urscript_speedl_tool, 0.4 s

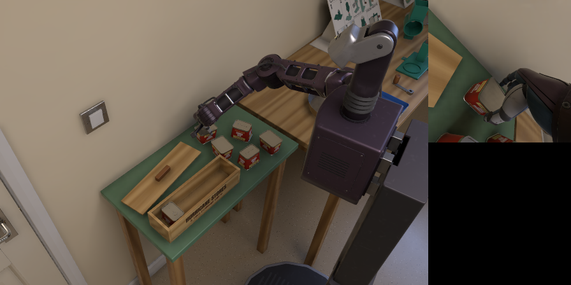R -30 1095 1088, 29 93 20, -56 0 83, 44, tips 13 2 104, 13 80 105, 5 37 62, -9 33 56, -18 32 51. Base. Camera 2039, 0 74 68, 100 0 0

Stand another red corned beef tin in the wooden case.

speedl(in_tool([0.006, 0.002, 0.015, 0.00, 0.00, 0.00]), a=5)
rq_move(143)
set_thumb([0.000, 0.007, 0.000])
set_index([0.000, -0.025, 0.001])
set_middle([0.000, 0.000, 0.000])
set_ring([0.000, 0.000, 0.000])
set_little([0.000, 0.000, 0.000])
set_base([0.000, 0.000, 0.000])
